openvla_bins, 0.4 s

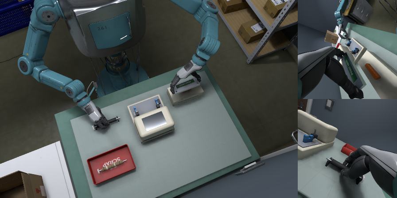R -211 114 1195, 42 51 75, 35 68 -65, 13, tips 15 32 125, 21 59 126, 4 60 125. L 171 -61 1123, 15 67 73, 93 -35 13, 96, tips 16 21 118, 21 -115 119, 4 -114 120. Base. Camera 1187, -1 -38 -93

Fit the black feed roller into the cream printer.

129 108 80 128 128 128 0 128 128 128 128 128 128 128 128 128 128 128 128 128 128 128 255 128 128 128 128 128 128 128 128 128 128 128 128
